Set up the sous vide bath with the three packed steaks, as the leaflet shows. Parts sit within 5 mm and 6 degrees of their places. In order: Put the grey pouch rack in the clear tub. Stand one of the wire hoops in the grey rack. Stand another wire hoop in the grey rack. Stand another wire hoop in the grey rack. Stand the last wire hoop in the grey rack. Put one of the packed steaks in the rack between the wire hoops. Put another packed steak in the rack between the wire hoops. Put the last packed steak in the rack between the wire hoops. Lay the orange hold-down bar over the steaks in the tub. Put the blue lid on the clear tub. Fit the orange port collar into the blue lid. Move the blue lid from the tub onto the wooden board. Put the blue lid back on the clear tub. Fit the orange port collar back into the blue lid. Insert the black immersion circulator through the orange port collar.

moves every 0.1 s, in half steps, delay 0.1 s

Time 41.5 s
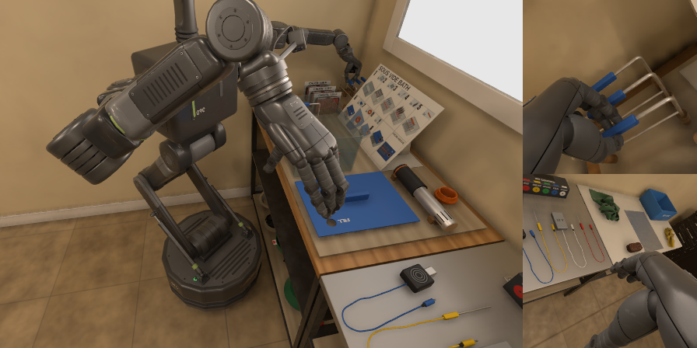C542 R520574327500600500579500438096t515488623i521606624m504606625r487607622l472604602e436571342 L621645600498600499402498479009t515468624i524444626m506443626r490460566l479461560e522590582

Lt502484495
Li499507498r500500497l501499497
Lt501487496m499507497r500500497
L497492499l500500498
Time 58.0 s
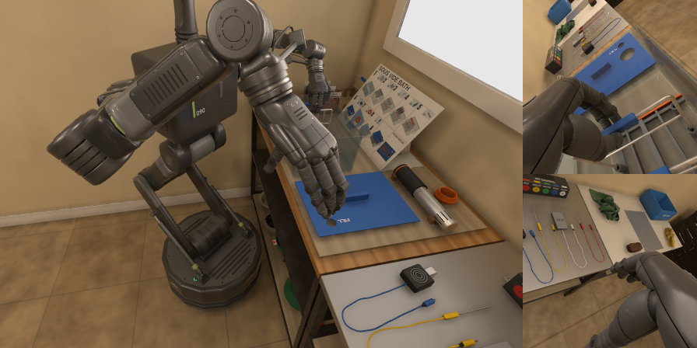C542 R520574327499600500579500438096t515488623i521606624m504606625r487607622l472604602e437571342 L558635498501599488480511597007t515465624i524443625m506443625r490458556l478458551e506593587

L497512499
L499512498
L499514498
L499518498e500506500
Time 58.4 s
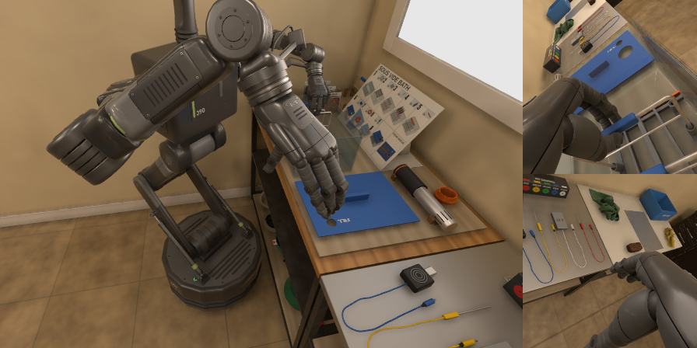C542 R520574327499600500579500438096t515488623i521606624m504606625r487607622l472604602e437571342 L557638498501599488480511597007t515465624i524443625m506443625r490458556l478458551e506593587

L499520498t501486495i499505498r500499499
L500520500
L500518500
L499510498
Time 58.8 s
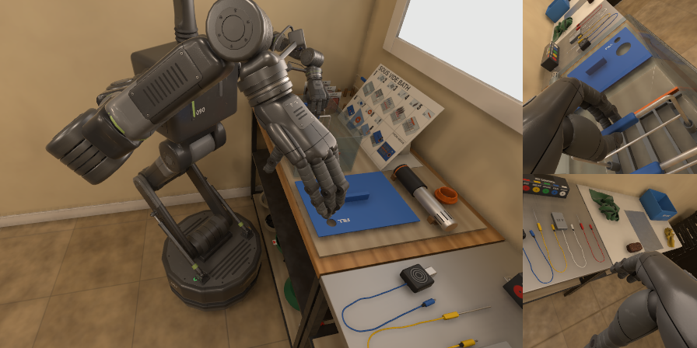C542 R520574327500600500578500438096t515488623i521606624m504606625r487607622l472604602e437571342 L557642498501599488479512597007t515465624i524443625m506443625r490457556l478458551e506593587

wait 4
L500500500
hold
hold
Lt500493498i499503499m500504498
L499494498t501500500i500501500m500501500
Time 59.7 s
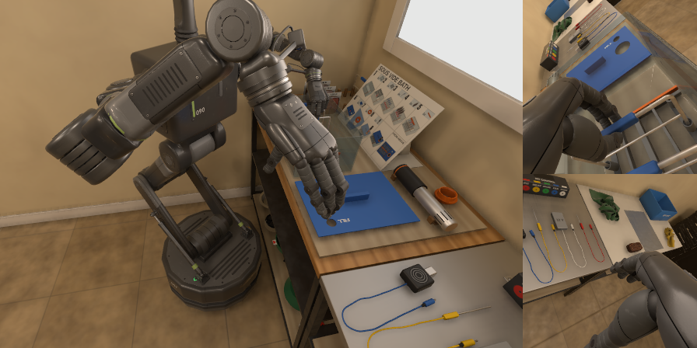C542 R520574327500600500579500438096t515488623i521606624m504606625r487607622l472604602e437571342 L557643498501599488480512597007t515465624i524443625m506443625r490457555l478458551e506593587

L499482498t500501500i500499500m500499500
L500468500t500501500i500498500m500498500
L502448504500496500500t500501500i500497500m500497500
L505434513500490500500t500503500i500496500m500496500r500500501l500500501
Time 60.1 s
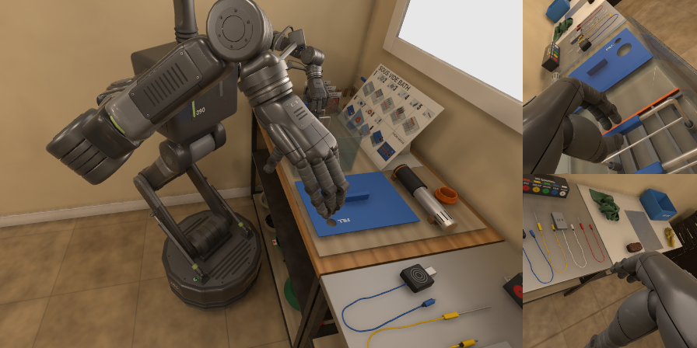C542 R520574327499600500579500438096t515488623i521606624m504606625r487607622l472604602e437571342 L558639499501599488479512597011t515467624i524441625m506441625r490457555l478458551e506593587

L516432539500482500500t500505500i500494500m500494500r500501504l500501504e470512506
L530440568500476500500r500503505l500501503
L541458587499470498500r500502506l501502505
L547474597499468498500r500501503l501500503
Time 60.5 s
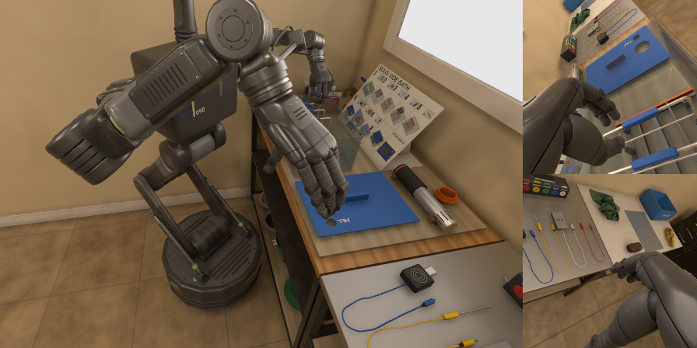C542 R520574327500600500579500438096t515488623i521606624m504606625r487607622l472604602e437571342 L562627508503599488466512593021t515471624i524435625m506435625r490459560l478459554e500595588

L550486598500466500500r500500502l500500503
L552492600502464499500r500500502l500500502e468502502
L552498600501462497500e474504500
L553502597501462497500r500500502
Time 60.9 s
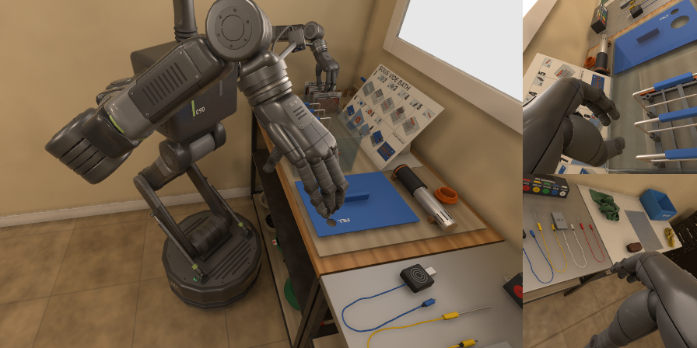C542 R520574327500600500579500438096t515488623i521606624m504606625r487607622l472604602e436571342 L572624529506599489445512583022t515472624i524435625m506435625r490460563l478460558e492595589

L555506596501460497500r500500502l500500501
L557506595501460497500r500500502
L557508591501460497500
L558510588499462498500l501501501
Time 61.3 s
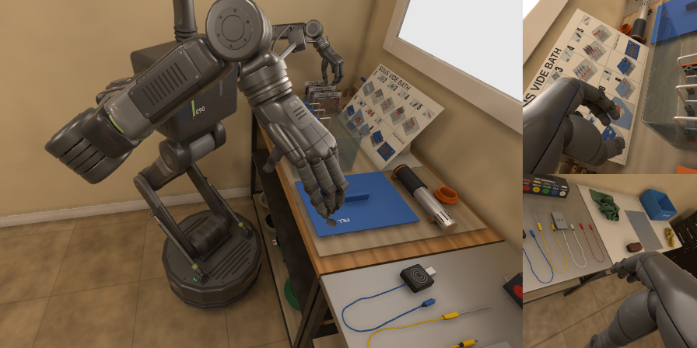C542 R520574327500600500578500438096t515488623i521606624m504606625r487607622l472604602e436571342 L583626549510599491425514564022t515472624i524435625m506435625r490460566l478460559e489594589

L560512586501462497500e517496499
L561512585501460497500e523496499
L565512583501460497500e530492498
L569512582501460497500e538490497
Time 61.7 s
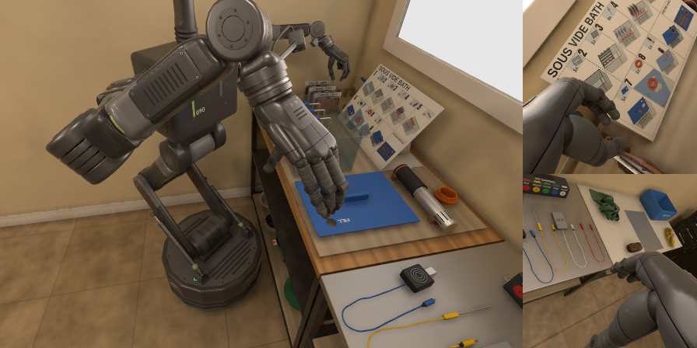C542 R520574328499600500579500438096t515488623i521606624m504606625r487607622l472604602e437571342 L596628567513599494410515542022t515472624i524435625m506435625r490460566l479461560e492593589

L571516581501460497500e548492495
L574516580501462497500
L580516577501462497500
L582514572501464497500
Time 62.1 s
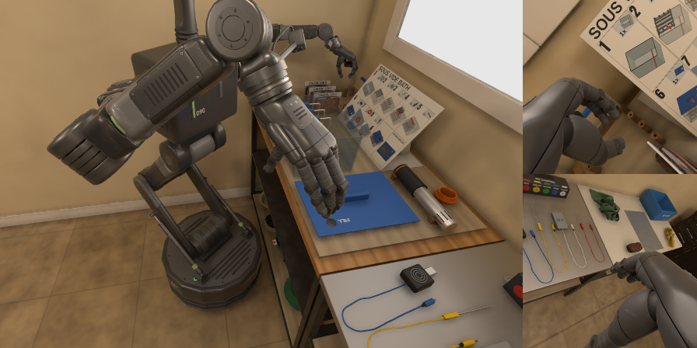C542 R520574328499600500579500438096t515488623i521606624m504606625r487607622l472604602e437571342 L610632584515599497403516516022t515472624i524435625m506435625r490460566l479461560e501592588

L586514566501464497500
L591516562501466497500
L592514550501470497500
L590512538502474499500
